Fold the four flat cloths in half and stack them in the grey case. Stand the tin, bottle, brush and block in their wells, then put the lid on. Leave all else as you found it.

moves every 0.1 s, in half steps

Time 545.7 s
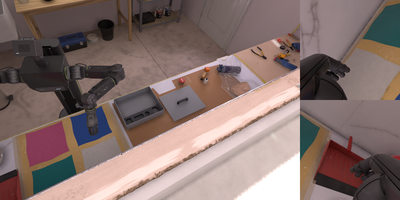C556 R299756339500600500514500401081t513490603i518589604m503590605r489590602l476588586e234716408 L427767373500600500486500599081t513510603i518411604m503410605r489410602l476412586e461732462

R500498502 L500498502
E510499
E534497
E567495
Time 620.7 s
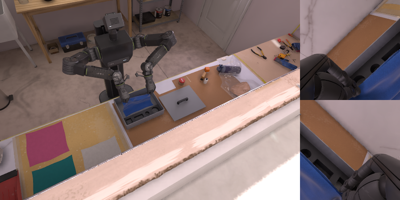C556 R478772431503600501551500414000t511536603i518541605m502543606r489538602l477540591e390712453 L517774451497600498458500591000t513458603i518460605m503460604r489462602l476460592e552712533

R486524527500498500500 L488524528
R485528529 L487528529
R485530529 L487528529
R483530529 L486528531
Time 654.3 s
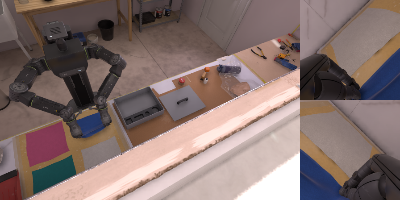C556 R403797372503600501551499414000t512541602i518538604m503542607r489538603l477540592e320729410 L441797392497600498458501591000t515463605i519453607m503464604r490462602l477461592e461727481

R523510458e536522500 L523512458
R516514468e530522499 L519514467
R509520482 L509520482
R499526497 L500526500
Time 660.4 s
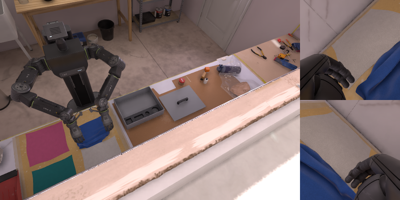C556 R405796369504600500551498414037t513515604i518564606m503564605r489564602l477566592e322729410 L444796388498600497458502591037t512485604i517436605m504436605r490436602l477435591e459729479

R496498507
hold
hold
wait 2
R500498496500498500500 L499500497
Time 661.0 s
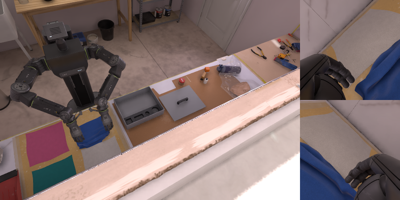C556 R405796369504600501551498414037t513515604i518564606m503564605r489564602l477566592e321729410 L443796388498600497458502591037t512485604i517436605m504436605r490436602l477435591e459728479

R502500487t500501500i500499500r500499500 L500500491t500499500
R503502477 L500504482500498500500i500501500
R504504471500496500500l500499500 L499506475500496500500t500499500m500501500r500501500l500501500
R506506467m500499500 L500510473t500495500i500502500
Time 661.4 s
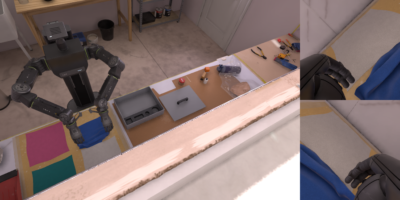C556 R405796367504600501552499415035t513515604i518563606m503564605r489563602l477566592e322730410 L444797386498600497457501591036t513485604i517436605m504436605r490436602l477435591e457730477

R505508464498496499500t500501500i500499500 L500510473498496499500t500499500
R503510468498496499500 L498512477t500494499i500503500m500502500
R503514472r500499500l500499500 L499514479t500502500i501500500m500501500
R502514479 L499516484t500502500i500499500
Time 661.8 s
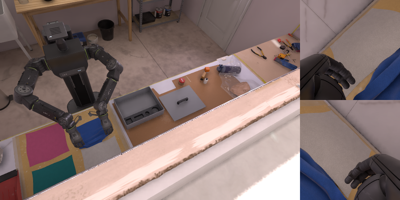C556 R406798360504600501554498416034t513516604i518562606m503563605r489563602l477565592e325734410 L444799381498600497456502590030t513481604i518439605m504438605r490437602l476435591e455733474

R502518483 L499518488
R500520487 L499524493500498500500
R500526491 L499526493
R498530495 L500528496
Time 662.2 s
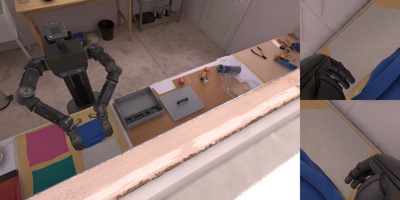C556 R406802357504600501554498416034t513516604i518562606m503563605r489562602l477564592e326737409 L444803379498600497455502589033t513483604i517438605m504438605r490437602l476435591e453736472

R500532496 L499530497
R499530497e513520500 L500524500
R500524500e513512502 L499520502
hold
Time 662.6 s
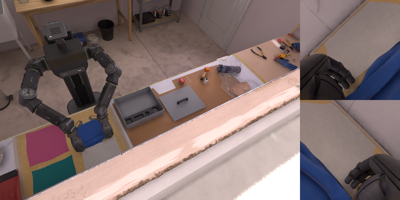C556 R406807356504600501554498416034t513516604i518562606m503563605r489562602l477564592e328740409 L444807378498600497455501589033t513483604i517438605m504438605r490437602l476435591e452739471

hold
hold
hold
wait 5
Rt500505500i500494500m500495500r500495500l500495500 Lt500496500i500504500m500505500r500505500l500506500
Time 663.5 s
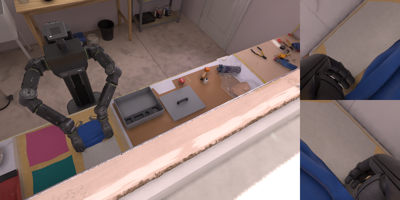C556 R407808356504600500554498416034t513516604i518562606m503563605r489562602l477564592e328740409 L444808378498600497455502589033t513483604i517438605m504438605r490437602l476435591e452739471

hold
Ri500494500m500495500r500495500l500495500 Lt500496500i500504500m500505500r500505500l500506500
Rt500504500i500494500m500495500r500495500l500495500 Lt500497500i500504500m500505500r500505500l501505500
Rt500504500i500494500m500495500r500495500l500495500 Lt500497500i500504500m500505500r500505500l501505500
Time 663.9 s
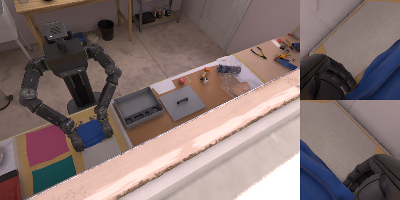C556 R407808356504600500554498416020t513522605i518553606m503555605r489555602l476557592e328740409 L444808378498600497455502589022t513478604i517443605m504446605r490444602l477444591e452739471

Rt500504500i500493500m500495500r500495500l500495500 Lt500497500i500504500m500505500r500505500l500505500
Rt500504500i500493500m500495500r500495500l500495500 Lt500496500i500504500m500505500r500505500l500504500
Rt500505500i500493500m500495500r500495500l501495500 Lt500496500i500504500m500505500r500505500l500504500
Rt500505500i500493499m500495500r500495500l501495500 Lt500496500i500504500m500505500r500505500l500504500
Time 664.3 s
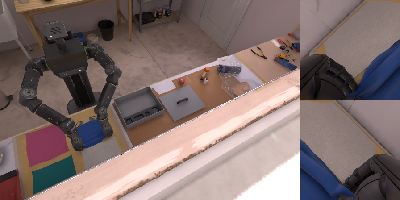C556 R407808356504600500554498416007t513527605i518545606m503549605r489549602l477550592e328740409 L444808378498600497455502589012t513474604i517448605m504452605r490451602l477449592e452739471

Rt500505500i500492498m500495500r500495500l500495500 Lt500496500i500505500m500505500r500505500l500505500
Rt500505500m500495500r500495500l500495500 Lt500496500i500505500m500505500r500505500l500505500
Rt500505500m500494500r500495500l500495500 Lt500496500i500505500m500505500r500505500l500505500
Rt500507500m500494500r500495500l500495500 Lt500496500i500505500m500505500r500505500l500505500
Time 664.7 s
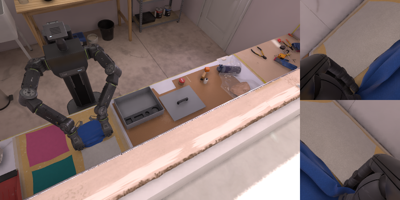C556 R407808356504600500554498416000t513530605i518542605m503543606r489543602l477544592e328740409 L444808378498600497455502589002t513470604i517454606m504458606r490457602l476456592e452739471

Rt500508500m500494500r500495500l500495500 Lt500495500i500505500m500505500r500505500l500505500
Rt500507498i499497499m500498499 Lt500495500i500506499r500504500
Rt501514495i499493497m501495497 Lt500494500i500507498
Rt502522493i498488495m501492496 Lt500493499
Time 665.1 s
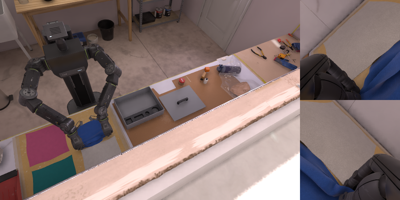C556 R406808356504600500554498416000t512531606i518542605m503542606r489539602l477540592e328740409 L444808378498600497455502589000t513468606i518459605m504459607r490461602l476460592e452739471

Rt502523492i498488495 Lt499491499
Lt500492498m500504498
Lt501487495i499505498m500506497
Lt501480493i499510496m500508496
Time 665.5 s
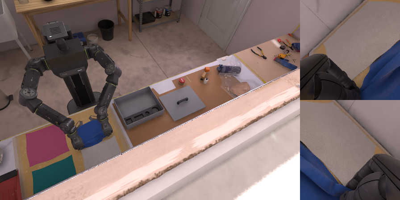C556 R407808356504600500554498416000t511532606i514543605m502542607r489538602l477540592e328740409 L444808379498600497455502589000t513465605i518460605m503459607r490461602l476460592e452739471

L499498502t501480493
Lm502507496
Rt503523492 Li495507497
hold
